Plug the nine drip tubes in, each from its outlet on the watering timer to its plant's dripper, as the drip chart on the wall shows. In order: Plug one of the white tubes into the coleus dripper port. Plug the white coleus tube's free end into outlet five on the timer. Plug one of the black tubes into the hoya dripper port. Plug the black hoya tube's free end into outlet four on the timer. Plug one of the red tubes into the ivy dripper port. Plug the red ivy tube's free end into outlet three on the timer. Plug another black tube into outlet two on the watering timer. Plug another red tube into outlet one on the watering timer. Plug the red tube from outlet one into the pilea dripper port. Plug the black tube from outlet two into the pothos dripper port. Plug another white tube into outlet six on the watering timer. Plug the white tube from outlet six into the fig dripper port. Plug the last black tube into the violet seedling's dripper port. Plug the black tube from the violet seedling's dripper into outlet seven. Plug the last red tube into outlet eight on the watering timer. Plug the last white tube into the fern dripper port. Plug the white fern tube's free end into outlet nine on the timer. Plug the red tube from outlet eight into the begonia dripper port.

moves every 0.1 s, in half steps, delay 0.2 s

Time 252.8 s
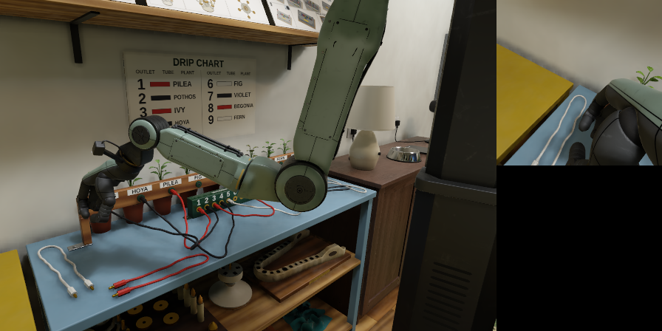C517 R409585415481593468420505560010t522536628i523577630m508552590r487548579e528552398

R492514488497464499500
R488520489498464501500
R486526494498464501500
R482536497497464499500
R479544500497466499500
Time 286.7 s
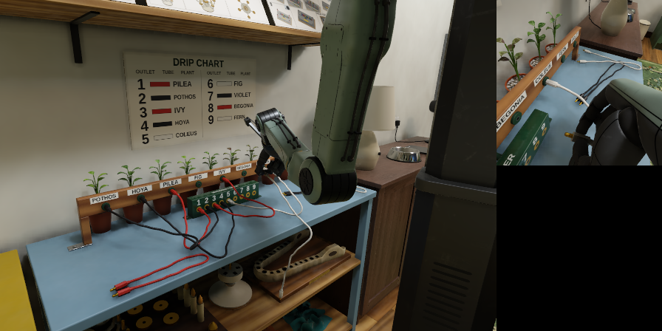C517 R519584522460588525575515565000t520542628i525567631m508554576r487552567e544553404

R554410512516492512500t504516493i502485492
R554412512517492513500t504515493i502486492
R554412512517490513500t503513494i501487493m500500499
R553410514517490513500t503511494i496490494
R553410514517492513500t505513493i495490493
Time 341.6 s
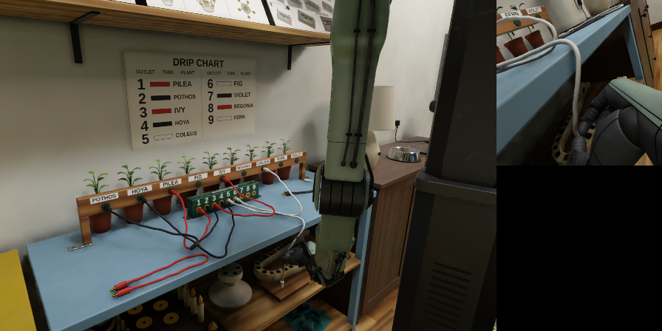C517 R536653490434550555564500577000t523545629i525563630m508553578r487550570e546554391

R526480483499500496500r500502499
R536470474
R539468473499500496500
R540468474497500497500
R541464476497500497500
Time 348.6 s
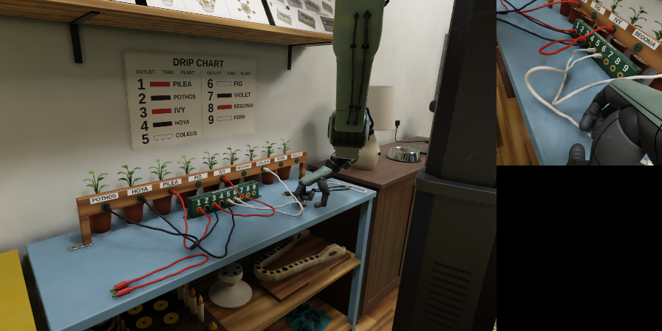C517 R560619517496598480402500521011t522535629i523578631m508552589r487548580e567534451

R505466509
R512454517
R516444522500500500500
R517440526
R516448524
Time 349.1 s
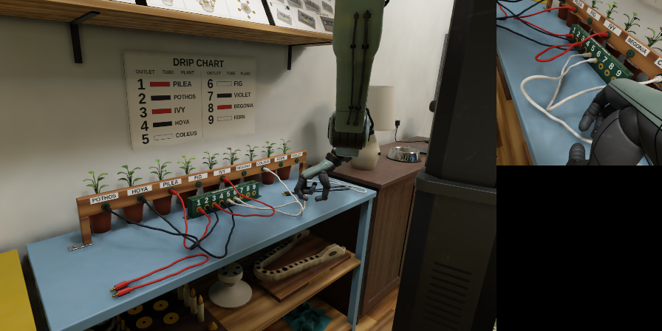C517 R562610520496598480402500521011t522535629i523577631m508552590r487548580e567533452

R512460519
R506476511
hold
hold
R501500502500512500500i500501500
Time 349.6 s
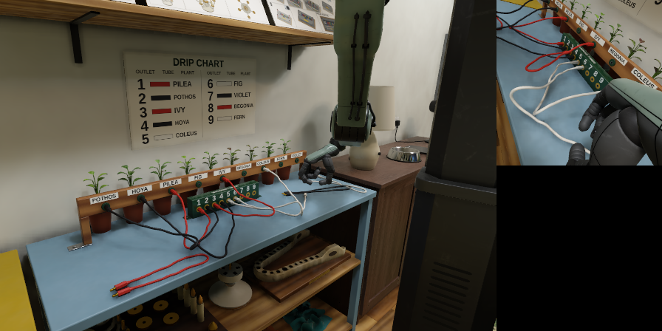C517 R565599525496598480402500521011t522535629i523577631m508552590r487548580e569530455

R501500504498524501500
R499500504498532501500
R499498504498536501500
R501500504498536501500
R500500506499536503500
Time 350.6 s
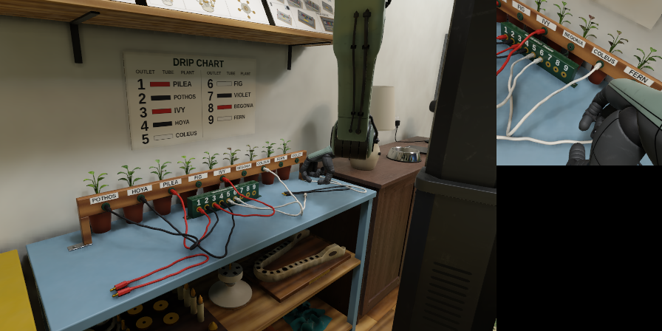C517 R565599528483597482427500569011t522535629i523578631m508553590r487548580e566541440

R499500504499536503500
R499500504499536503500
R499500504501536502500
R499500504501536502500
R499500504499536503500
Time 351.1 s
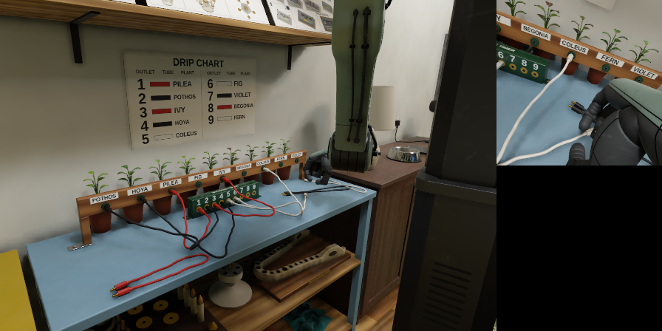C517 R564599529476596487456501590011t522535629i523578631m508553590r487548580e562546431

R499502504501536502500
R499502504501538502500
R499500504501536502500
R499500504501536502500
R497500503501536502500
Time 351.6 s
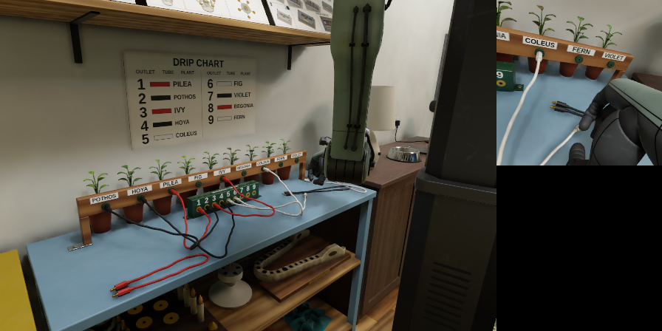C517 R564599531471596497491501600011t522535629i523578631m508553590r487548580e557549422

R497500503501536502500
R499502503501536502500
R499502503501536502500
R497502505501538504500
R497502505503538501500
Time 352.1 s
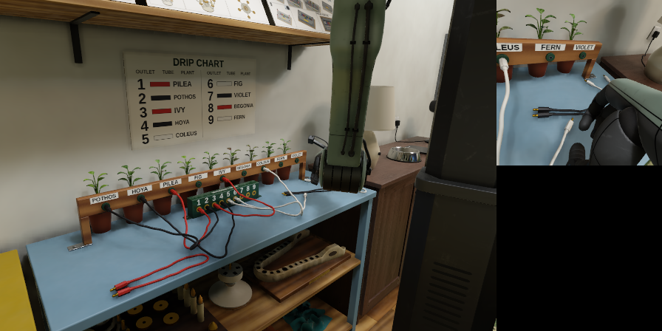C517 R564600532469595507526501597011t522535629i523578631m508553590r487548580e553552415

R497504503503536501500
R497502503503536501500
R497504503501536502500
R497506505501536502500
R497506505503536501500
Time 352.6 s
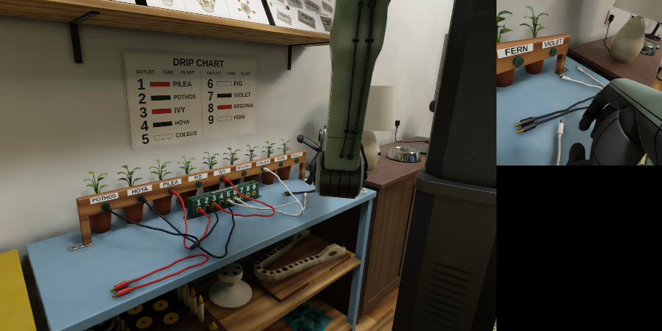C517 R563600534472594520558500581011t522535629i523578631m508553590r487548580e549552411

R497508505503538501500
R497508503503538501500
R496508506503536501500
R496512506503536501500
R496514506501538502500
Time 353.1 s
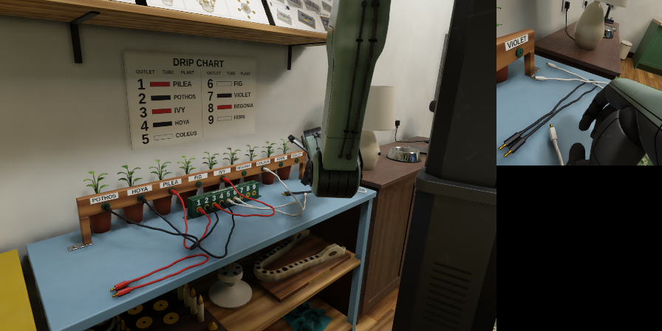C517 R563602536478593530581500559011t522535629i523578631m508553590r487548580e547552412

R497514505501538502500
R496516506502536499500
R495520504502536499500
R496520506502534499500
R497518505502528499500
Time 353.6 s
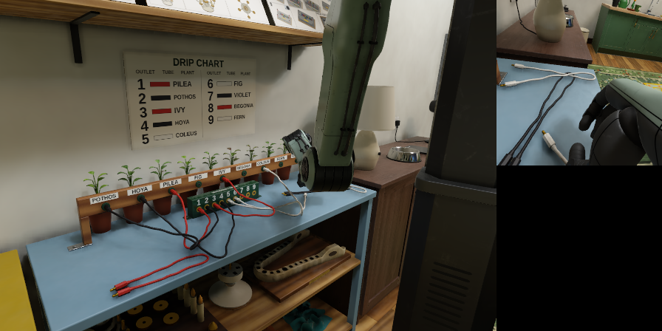C517 R563606537489592538596500527011t522535629i523578631m508553590r487548580e545551418

R497514503502522499500
R498508501
hold
hold
hold
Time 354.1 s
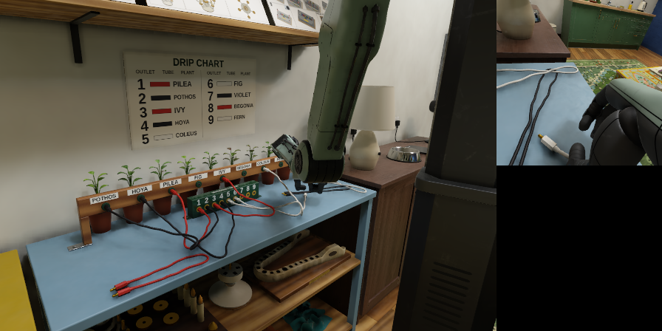C517 R562610539499591541600499503011t522535629i523578631m508553590r487548580e542549425

R500514519499502503500
R497526537
R498530545
R498534540
R499532530
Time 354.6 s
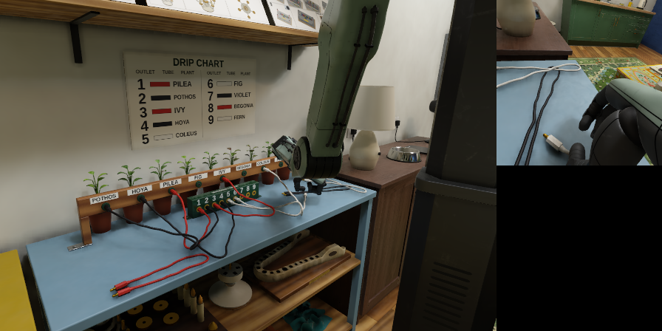C517 R562614544498591540600500503011t522535629i523578631m508553590r487548580e542546434

R499528517
R499524509
R501520502
R501510502
hold
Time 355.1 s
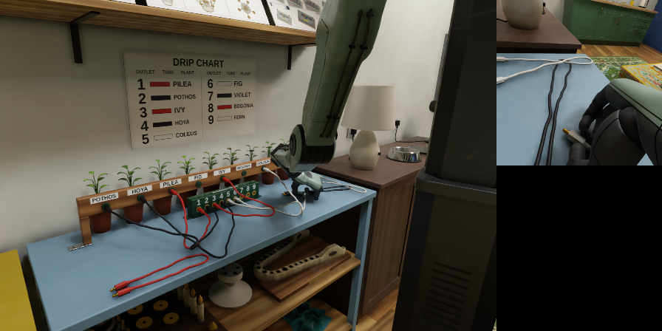C517 R562622550498592540600500503011t522535629i523578631m508553590r487548580e541542442

Rt500499500
hold
Rt500501500i500498500
R499504498t500504500i500495500
hold
Ri501495500
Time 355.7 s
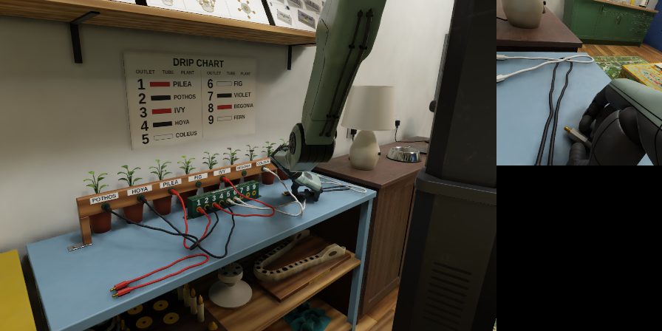C517 R562622550498591541600501503010t522535628i523577630m508553590r487548580e541542442

Ri501495500
hold
Rt499502500i500495500
Rt500501500i500498499m500500499r500500499
Rt501508496i501492495m500500497r500500497
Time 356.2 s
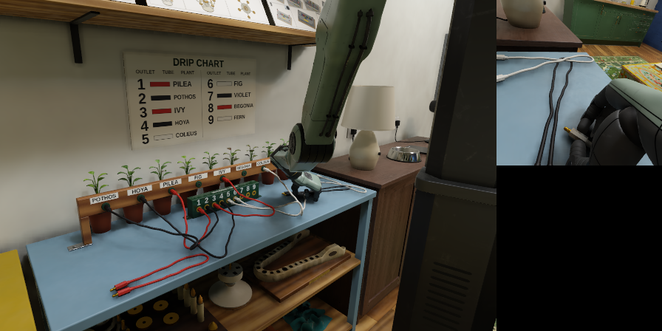C517 R562622550498591541600501503003t522539628i525570631m508553590r487548580e541542442

Rt502515492i503486491m500499496r500500496
Rt502516492i503485491m500500496
Rt502515494i503486493m500500496r500500496
Rt501510497i501490496m500500496
Rt501507498i498493497m500500496r500500497
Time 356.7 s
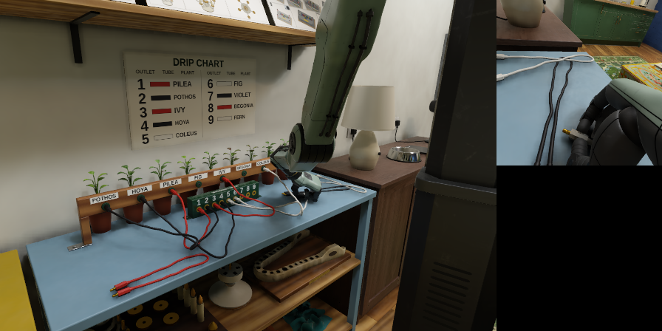C517 R562623550498591540600501503000t522542626i528568629m508552585r487548575e541542442

Rt502508497i497491496m500500496r500501497
Rt503510496i501489494m500500496r500501497
R499498498t503513494i502487492m500500496r500501497
R499484498t503515493i503485491r500501497
R499468496t503513495i503487493m500501498r500501497
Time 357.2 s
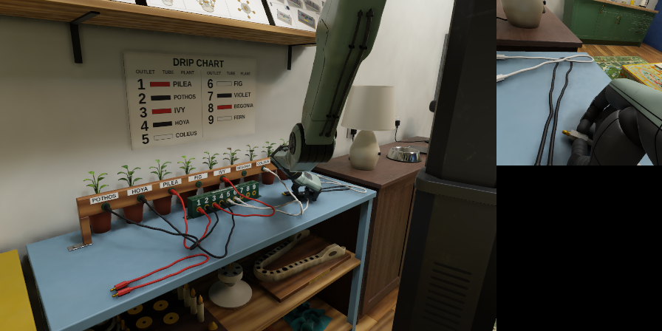C517 R562622550498591540600501503000t522542627i525568630m508552579r487549571e541542442

R494456481503496501500t503508497i502492496m500501498
R488452464503492501500r500501498
R486452450504490499500t502510496i499490494m500501499r500502499
R482454443504488499500t503512495i501488493
R480456437504486501500t503514493i502486491
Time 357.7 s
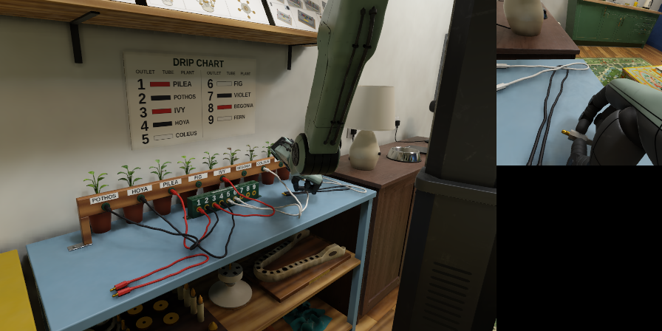C517 R559611543496591542600501508000t522542628i525568630m508554575r487551567e542548428

R477452434504484501500t503516492i503485491
R473448429504484501500i501484490
R463448426503482501500t504518491i498483489
R453450427503482501500i500483490
R444454432503482501500
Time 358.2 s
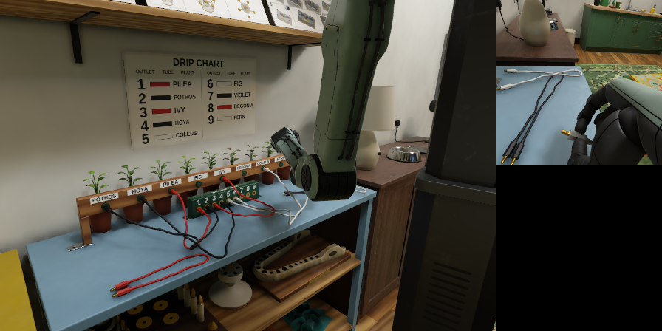C517 R552597524489589544597501522000t522542627i527567630m508554575r487552567e544554404

R437460436501482502500
R429466443498482501500
R422472447498482501500
R417476451498482501500
R414478454498484501500
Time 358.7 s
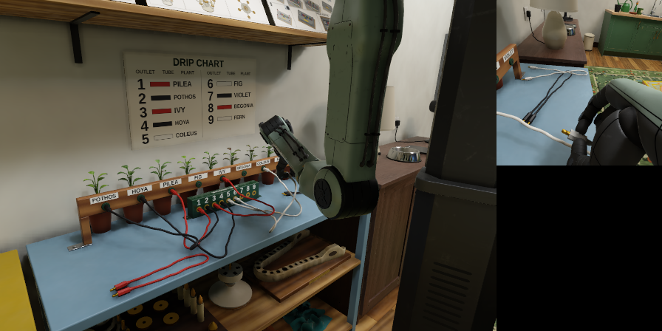C517 R533586507482589543593500538000t522542628i526567630m508554575r487552567e548554389

R413480457498484501500
R413480457496482499500
R413480457496482499500
R409482460496484501500
R407486465496484501500
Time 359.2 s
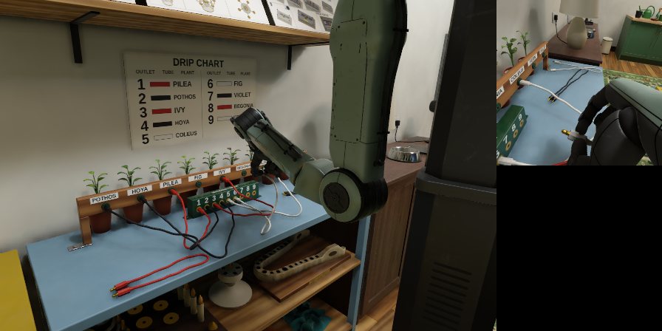C517 R509580494477590538586500551000t522542628i526567630m508554575r487552567e550554389

R404494476496486499500
R401508494493488498500
R403522512492490496500
R414536532492494496500
R426544543493498498500
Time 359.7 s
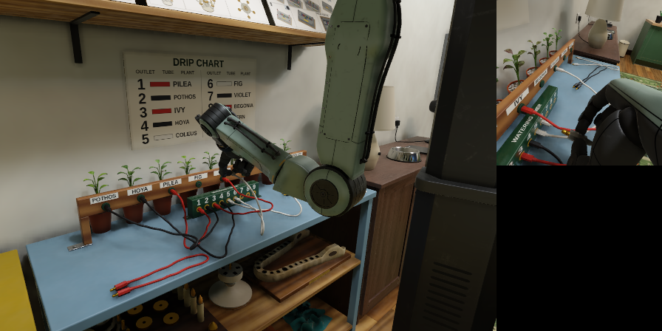C517 R483581489476591532580500561000t522542628i526567630m508554575r487552567e540554398

R439548545496500499500t505518491
R452550539496500499500
R466546532
R478536524
R491520511
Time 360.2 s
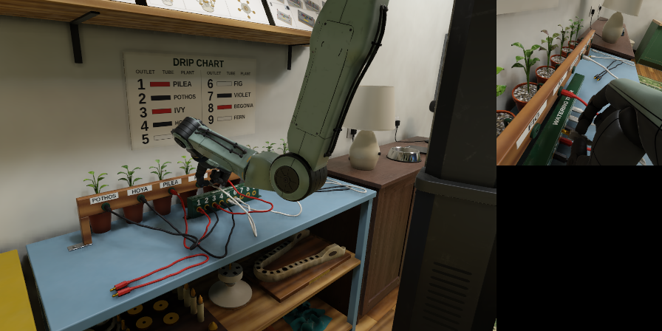C517 R468594500478593528579501561000t522542628i526567630m508554575r487552567e526551409

hold
Rt505516492i501485491
Rt505512495i500489494m500500499
R498500501t504508497i499492496
hold
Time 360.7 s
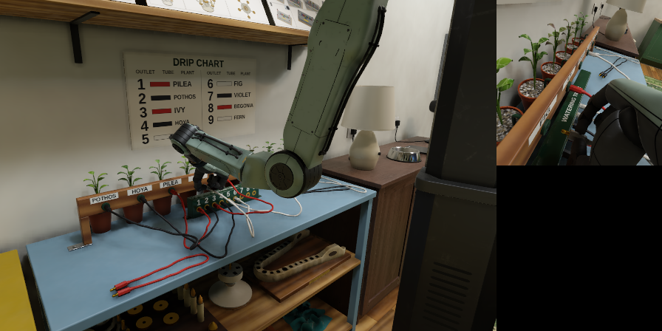C517 R467596501477593528579501561000t523542628i527567631m508554575r487552567e525550410

Rm500500501
Ri501493496
R499500503
R494502506
R489502512501498497500
R487502513
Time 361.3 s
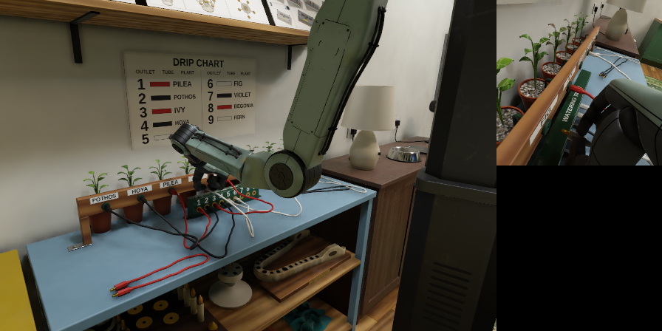C517 R466596502477593528579501561000t525541628i525567631m508554575r487552567e524550411

R490502509
R496500506
hold
R500500500
hold
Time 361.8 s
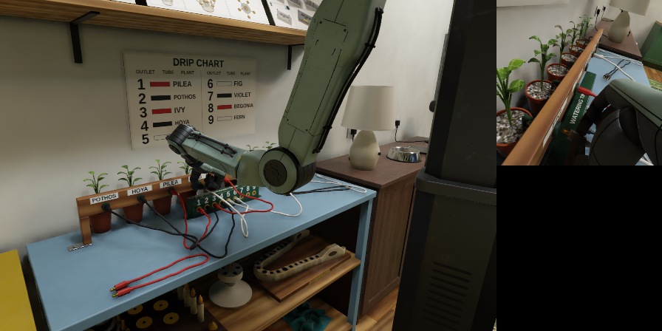C517 R464597504478593528578500562000t525541628i525567631m508554576r487552567e522549412

R498500501497498499500
R496498506494494496500
R492496509491492492500
R492496509489492491500
R494496508491494492500
R496498506495496497500t501509496i502492495
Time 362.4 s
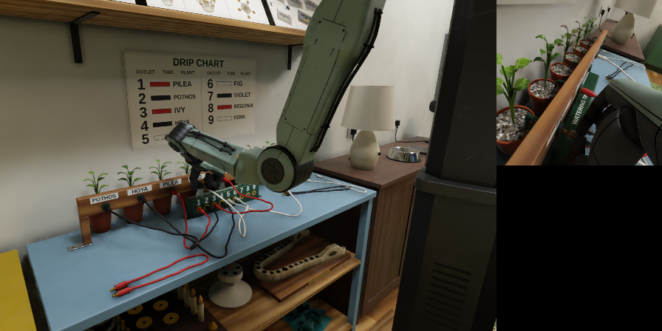C517 R463597505481595523576500565000t525541628i524567631m508554576r487552567e520548415

Rt501511495i502490494
Rt501513494i502488493
Rt502514493i503486492
Rt502517491i504483490
R493498504t502518490i504482489
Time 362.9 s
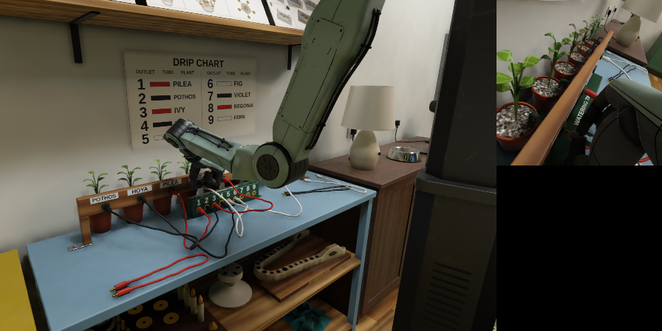C517 R463596506482597519574501567000t524542628i524568631m508554576r487552567e519548416

R490498507i502481488
R488500508
R486498509
R484498509
R484498509
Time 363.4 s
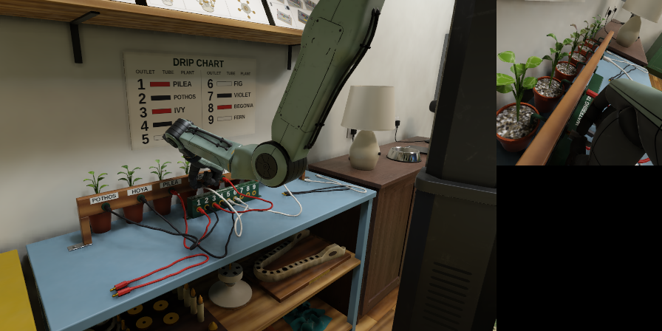C517 R462597507483597519574500567000t524542628i524568631m508554576r487552567e518547417

R484498509
hold
hold
hold
R497498499
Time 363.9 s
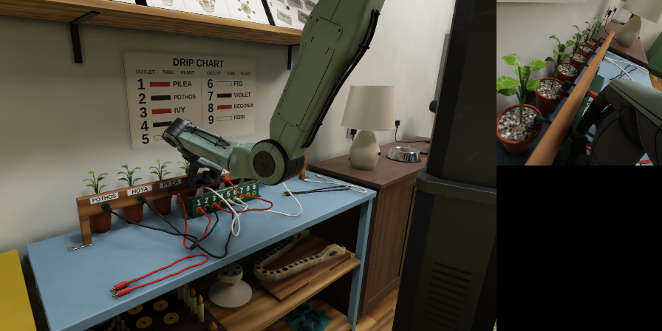C517 R461596508483597519574500567000t523542628i524568631m508554576r487552567e517546418

R503500495
R502500493
hold
hold
R499500496t501509496i502490495
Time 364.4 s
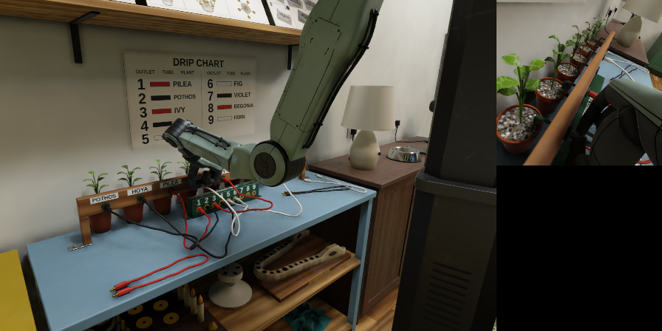C517 R461596507482597519574501567000t524542629i525568631m508554576r487552567e517547418

R497500499t499500500i500499500
Rt500499500i500501500
hold
R497502499t500499500i500501500
R498500501t500498500
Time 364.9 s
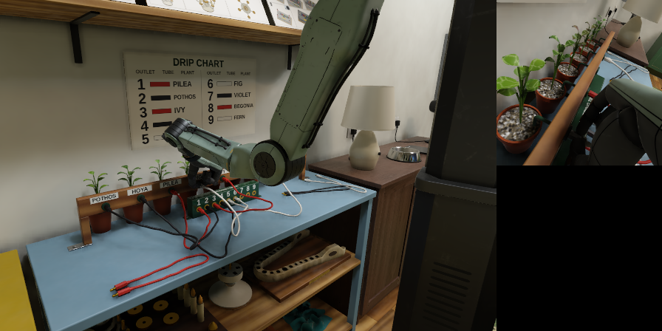C517 R461596507482597519574501567001t524542629i525569632m508554576r487552567e517547418

R498496501t500495500i499505499m500500501r500500501
R500490500t499493500i498509499m500499506r500498505
R506472498t499496500m500499507r500496508
R516456499501498497500i500504500m500500507r500497508
R544456513504492499500t499500500i500499500m500500507r500498507
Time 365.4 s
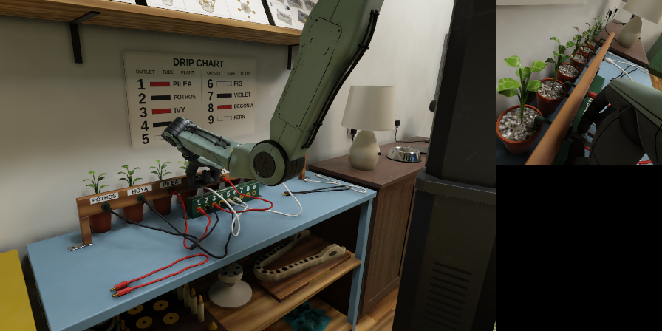C517 R461594507482597519574501567010t524536629i523576631m508553579r487551570e517547418

R574464529504488501500i500499500m500500506r500500505
R590474538506486500500t499500500i500499500m500499505
R594484543506484500500m500500502r500500502
R594490543506484500500m500500502
R594494543508484499500m500500501
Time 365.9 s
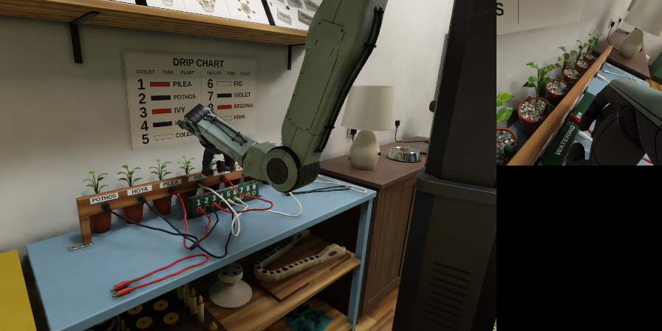C517 R478585514480596520567498574011t522535629i523577631m508553589r487549579e529551413

R596498543508482499500
R598500542509482501500
R598500544509484501500
R596500545509484501500
R594500543509484501500
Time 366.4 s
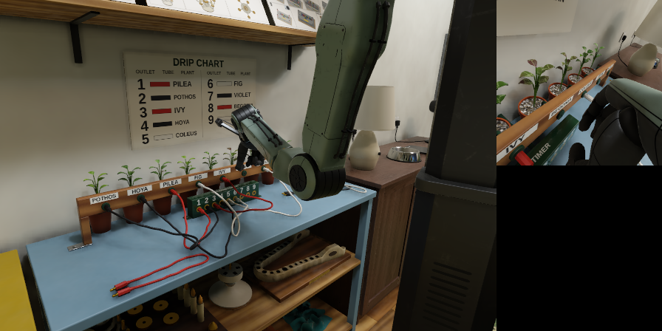C517 R504583526476594522553493585011t522535629i523577631m508553590r487548580e540553409

R596502543508484499500
R598506544506484500500
R596510545507484502500
R594516543507484502500
R591526542507486502500
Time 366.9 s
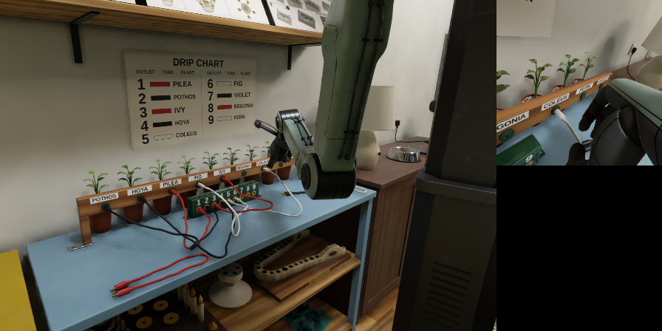C517 R531584538471593524538489592010t522535629i523577631m508553590r487548580e546552412

R586542539507486502500
R581554537507486502500
R572566534505488503500
R557572528505490503500
R531570519
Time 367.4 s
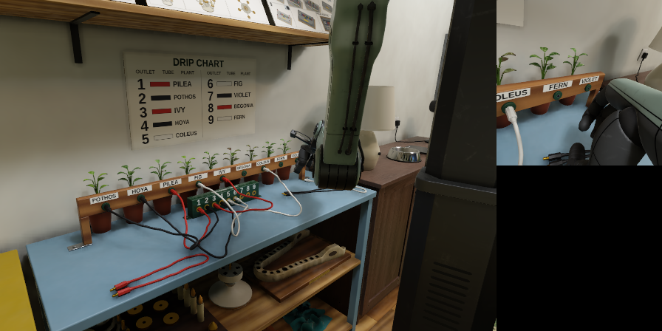C517 R554595550465591524524484596010t522535629i523577631m508553590r487548580e554549423

R509558510
R498534501499500498500
hold
hold
hold
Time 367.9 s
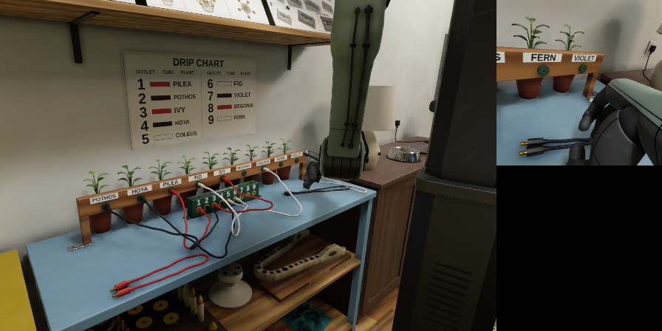C517 R561609553463590524520483596010t522535629i523577631m508553590r487548580e556547428

R481514506500496500500t500498500i500502500
R464528512500492500500
R459534515500490500500
R460534513500490500500
R471530507
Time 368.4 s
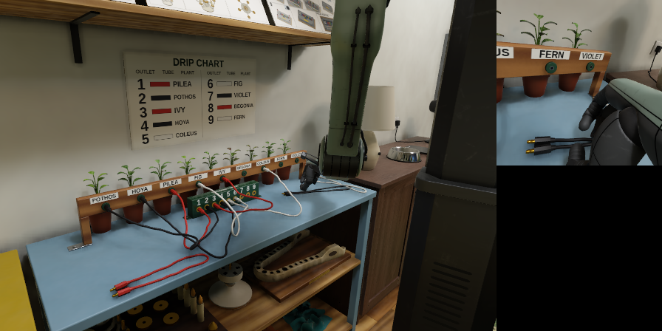C517 R555613555463590522517483597013t522534629i523579631m508553590r487548580e556546432

R482530502500498500500
R492526501
R496520499
R497512499
R499506498
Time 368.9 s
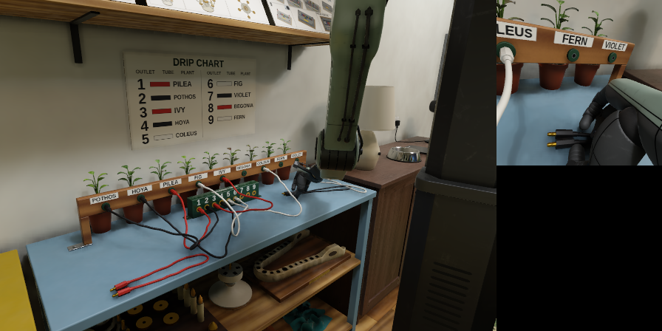C517 R549621556462590521513483598013t522534629i523579631m508553590r487548580e555544437

hold
hold
Rt499503501i500496500
Rt499504501i500495500
Ri500495500
Rt500498501i501495500
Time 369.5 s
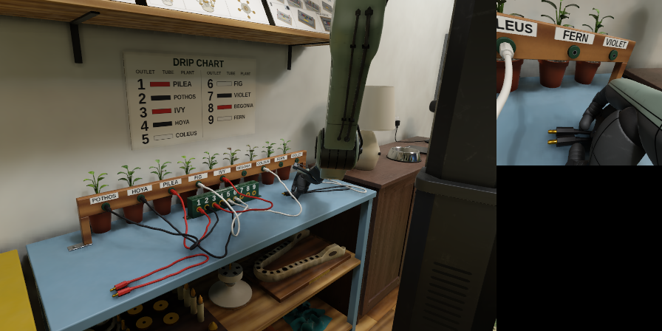C517 R549621556462590521513483598011t523535628i523578631m508553590r487548580e555544437

Rt500497500i501494499
Ri501494499
Rt499498500i500494499
Ri500495500
Ri500495500
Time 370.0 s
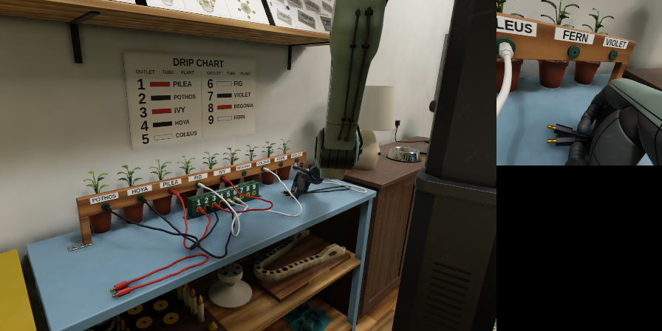C517 R549621556462590521513483598007t523535628i524571631m508553590r487548580e555544437

Rt500502500i501498499
Rt500505499i501496497m500500498r500500498
Ri501496498m500500497r500501497
Rm500500497
Rt500504499m500500497r500500498
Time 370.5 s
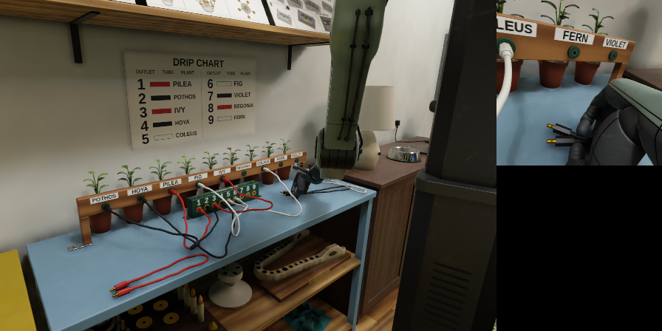C517 R549621556462590521513483598005t523536628i525569630m508553589r487548579e555544437

Ri501494498r500500498
Rt500505498i501493497m500500498
Rt500506498r500500498
Rt500507497i501492496m500500498r500500499
Rr500500499
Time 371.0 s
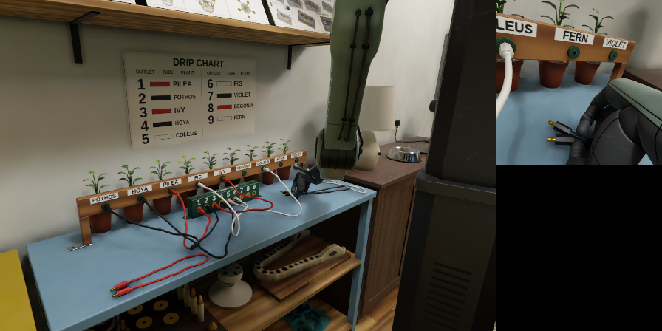C517 R549621556462590521513482598004t522537629i525569631m508553585r487549575e555544437

Rt501508497i502491496r500501499
Rt501509497i502490496m500500499
Rt501509496i502490495m500500499r500500499
Rt501509496m500500499r500500499
Rt501506498i501493497
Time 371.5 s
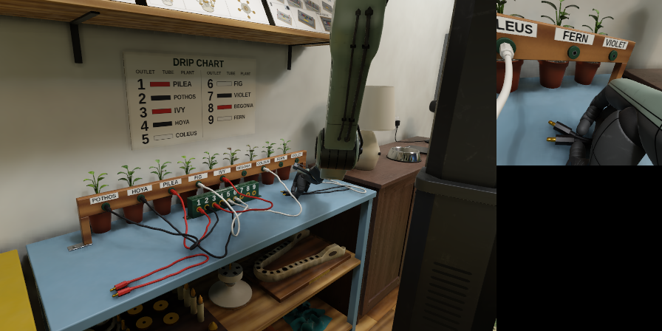C517 R549621556462590521513482598004t522537629i525568631m508553583r487550574e555544437

Rt501505498i501494497m500500501r500500501
Rm500500502
Rr500499502
Rt500505498
Ri501493497r500500501
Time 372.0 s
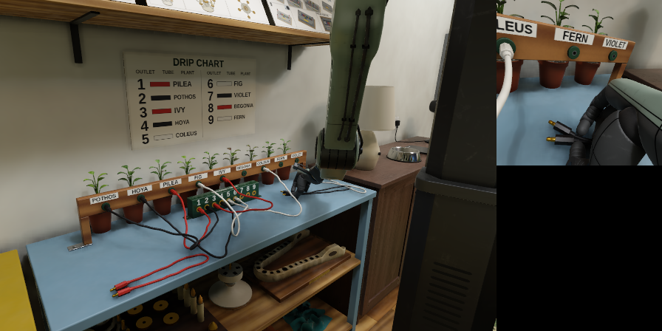C517 R549621556462590521513482598004t522537629i525568631m508553584r487549575e555544437

Rt500506498
Rr500500499
Rt501507497i502492496m500500499r500500499
Rt501508497
hold
Rt500505498i500494497
Rm500500501
